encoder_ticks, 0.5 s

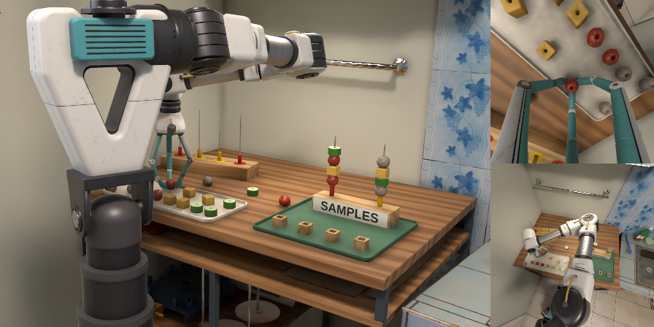R joints 73 76 -88 128 74 -79 18, 442 -353 22, 0 0 -100, 82 58 0, 24, tips 0 -19 199, 16 9 199, -16 9 199. Torso joints 327. Base. Camera -958 381 501, 79 -56 -26, -57 -82 2
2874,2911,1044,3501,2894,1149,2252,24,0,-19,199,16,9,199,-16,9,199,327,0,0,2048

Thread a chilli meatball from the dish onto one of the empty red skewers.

2949,2910,1119,3459,3002,1050,2240,9,0,-14,197,8,4,196,-9,5,196,327,0,0,2048
